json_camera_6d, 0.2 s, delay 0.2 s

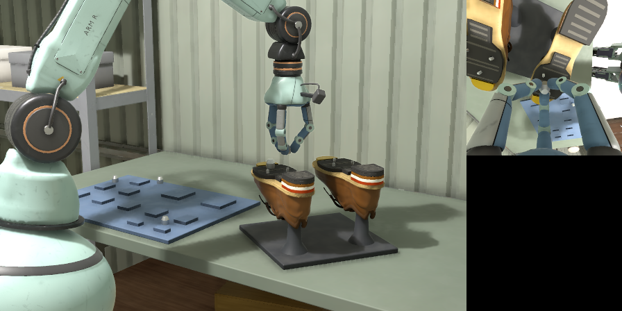R 112 -18 1432, 1 97 22, -99 4 -15, 13, tips 0 -13 146, 13 7 146, -14 8 146. Base. Camera 1295, -1 -97 -23
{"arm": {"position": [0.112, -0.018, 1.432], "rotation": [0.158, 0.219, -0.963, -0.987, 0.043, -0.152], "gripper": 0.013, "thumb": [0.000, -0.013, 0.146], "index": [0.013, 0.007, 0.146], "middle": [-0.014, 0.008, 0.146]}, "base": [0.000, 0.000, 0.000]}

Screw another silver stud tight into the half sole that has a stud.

{"arm": {"position": [0.114, -0.013, 1.432], "rotation": [0.156, 0.217, -0.964, -0.988, 0.048, -0.149], "gripper": 0.000, "thumb": [0.000, -0.007, 0.143], "index": [0.004, 0.003, 0.141], "middle": [-0.004, 0.002, 0.141]}, "base": [0.000, 0.000, 0.000]}
